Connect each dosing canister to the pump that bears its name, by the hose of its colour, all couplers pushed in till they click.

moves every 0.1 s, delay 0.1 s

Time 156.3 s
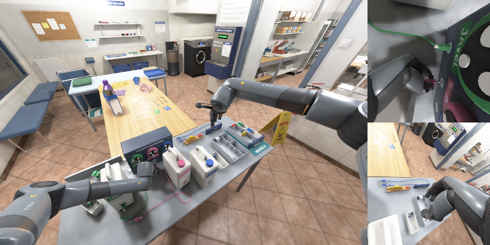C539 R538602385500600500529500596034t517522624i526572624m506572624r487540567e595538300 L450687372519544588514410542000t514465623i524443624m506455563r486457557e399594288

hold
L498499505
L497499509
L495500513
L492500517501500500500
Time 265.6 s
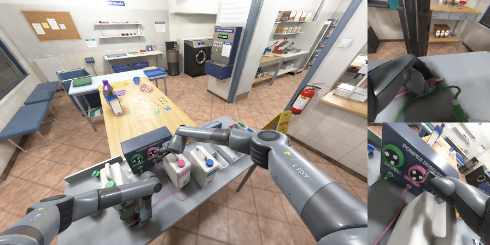C539 R475654369500600500453500588000t558590567i527587624m506587624r484588621e559569312 L435697298440576477445481581005t517468623i525438625m506456575r487460566e404604282

Lt500501500i500501500
Lt501496499i500503499m500500499
Lt501492497i500508497m500500497r500500497
Lt501488496i499510496
Lm500500497r500500497
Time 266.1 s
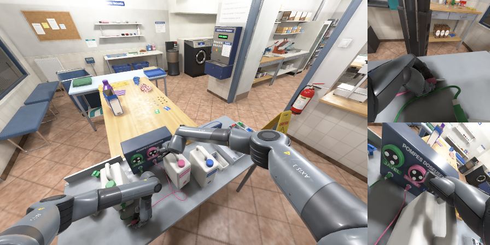C539 R475654369500600500453500588000t558590567i527587624m506587624r484588621e559569312 L435697298440576477445481581002t517467623i525440624m506456573r487460565e404604282

Lt501490497m500500497r500500497
Lm500500497r500500497
Lm500500497r500500497
Lt502488496i499511496m500500497r500500497
L500498500t502486496i499514495m500500497
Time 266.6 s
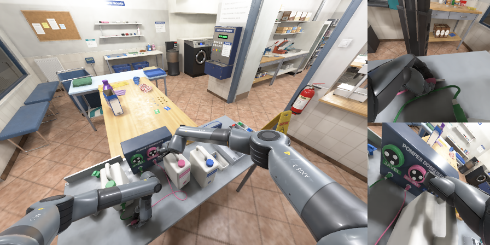C539 R475654369500600500453500588000t558590567i527587624m506587624r484588621e559569312 L435697298439576477445480581002t517466623i525440624m506456568r487460560e404604282

L500494500t502485496m500500497r500499498
L501491498t503488497i499512496m500500497r500499498
L502489496t503493498i499507498
L502488495t504495499i500505499m500499498r500499499
L503488494i500506498
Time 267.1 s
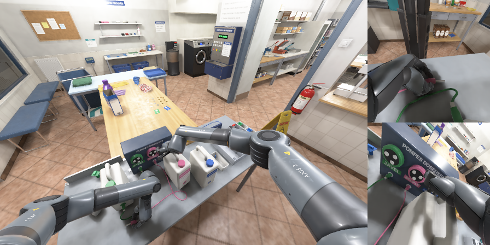C539 R475654369500600500453500588000t558590567i527587624m506587624r484588621e559569312 L435693297440576478445480581001t515466623i525440624m506456564r487459557e402602281

L502491496r500499499
L501495498
hold
hold
hold
R500500500 L503490499501504500500t501493498
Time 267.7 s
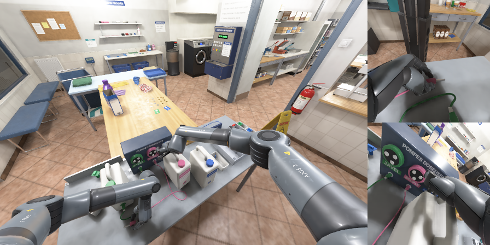C539 R475654369500600500453500588000t558590567i527587624m506587624r484588621e559569312 L436690296440576478445480581003t517467623i525440624m506455563r486457556e400601281

L506481499503509501500t501491498i499508498
L510479498505514503500t502490497i499509497
L514481498506518504500t503489496i499511496
L519481499508521504500t503487496i499513495
L523481499510522503500t504485495i499515494
